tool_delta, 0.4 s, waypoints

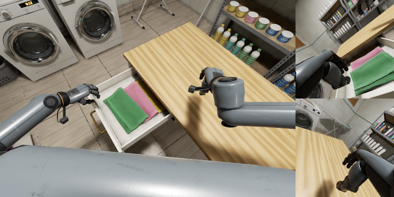R 234 498 331, 4 98 17, 25 -17 95, 54, tips 16 11 124, 27 82 125, 6 82 125, -16 82 121. L -268 622 333, 24 94 24, -66 34 -67, 17, tips 17 -31 123, 25 -63 124, 6 -65 124, -14 -65 121. Base. Head 5 62. Camera 1482, 0 88 47, 100 0 0

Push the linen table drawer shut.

R500500500500500500501t500500500i500500500m500500500r500500500 L503527498509502502498t500498500i500501500m500501500r500502500 B500500500 E499500
